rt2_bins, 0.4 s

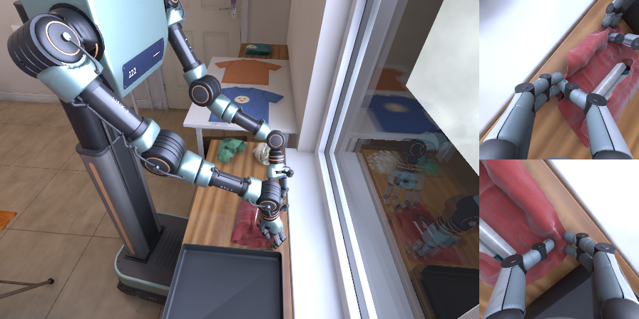R 549 -135 18, 10 6 -99, 84 -54 6, 15, tips 0 -16 145, 12 15 147, -12 16 146. L 547 35 31, 18 -48 -86, -70 -68 23, 0, tips 0 6 146, 12 -2 147, -12 -5 147. Base. Camera 559 -674 846, -17 73 -66, 97 24 1

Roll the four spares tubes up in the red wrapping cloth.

0 125 130 128 128 128 128 248 128 131 129 128 124 128 128 126 129 128 128 128 128 128 128 255 128 128 128 128 128 128 128 128 128 128 128 128
